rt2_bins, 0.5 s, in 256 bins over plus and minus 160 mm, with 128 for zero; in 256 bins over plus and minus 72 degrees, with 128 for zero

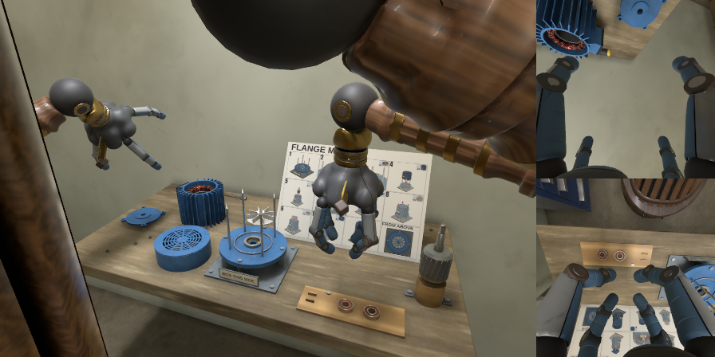R 455 -236 178, 5 1 -100, 66 75 4, 48, tips 0 -35 179, 32 0 179, 0 33 179, -33 0 179. L 579 411 303, 77 27 -57, -61 54 -58, 195, tips 0 110 179, 110 0 179, 0 -110 179, -110 0 179. Base. Camera -138 -316 569, 85 35 -39, 37 -93 -2

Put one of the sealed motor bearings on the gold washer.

0 125 118 83 127 132 124 193 128 129 128 129 128 128 128 129 128 127 128 128 128 128 128 128 128 128 0 128 128 128 128 128 128 128 128 128 128 128 128 128 128 128
